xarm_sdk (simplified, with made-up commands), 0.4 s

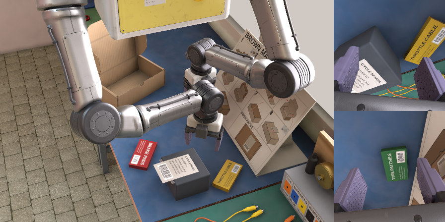R 122 -176 969, 4 1 -100, 17 -98 0, 72. L -104 -93 978, 0 0 -100, -62 -79 0, 79. Base. Camera -941 334 1916, 71 -26 -66, -35 -94 0
right.set_servo_cartesian([121.6, -176.3, 969.4, -179.7, -2.3, 9.9])
right.set_gripper_position(651)
left.set_servo_cartesian([-103.7, -93.0, 977.9, -179.8, 0.0, -38.1])
left.set_gripper_position(712)
base.move(0.0, 0.0, 0.0)

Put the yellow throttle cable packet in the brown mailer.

right.set_servo_cartesian([74.9, -189.4, 927.6, -180.1, -0.1, 7.3])
left.set_servo_cartesian([-166.0, -142.8, 945.7, -180.0, 0.0, -49.9])
